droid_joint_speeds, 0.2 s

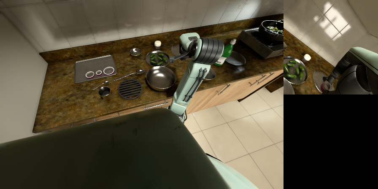R joints -53 38 132 14 -110 -13, 372 495 1143, 24 32 -91, 21 90 38, 9, tips 19 36 149, 21 75 150, 8 53 80, -13 50 71. Torso joints 560. Base. Head 76 58. Camera 45 67 1526, 13 51 -85, 97 -24 0

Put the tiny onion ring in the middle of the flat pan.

[-0.02, 0.00, 0.01, -0.02, -0.01, 0.00, 1.00, 0.000, 0.000, 0.000, 0.000, 0.000, 0.000, 0.000, 0.000, 0.000, 0.000, 0.000, 0.000, 0.000, 0.148, 0.000, 0.01, 0.00, 0.00]
